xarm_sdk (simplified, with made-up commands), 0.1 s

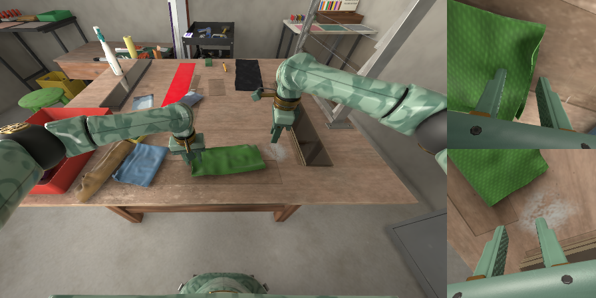R 559 -174 122, -1 0 -100, 99 -17 -1, 34. L 523 115 20, 0 -5 -100, -11 99 -5, 37. Base. Head 0 50. Camera 183 0 496, 64 0 -77, 0 -100 0
right.set_servo_cartesian([558.7, -173.9, 121.9, -179.4, 0.2, 80.4])
right.set_gripper_position(263)
left.set_servo_cartesian([522.6, 114.6, 20.4, -177.1, -0.1, -173.6])
left.set_gripper_position(283)
base.move(0.0, 0.0, 0.0)
head.move(0.1, 50.0)

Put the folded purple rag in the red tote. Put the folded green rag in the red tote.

left.set_servo_cartesian([522.1, 114.6, 17.8, -177.1, 0.0, -173.6])
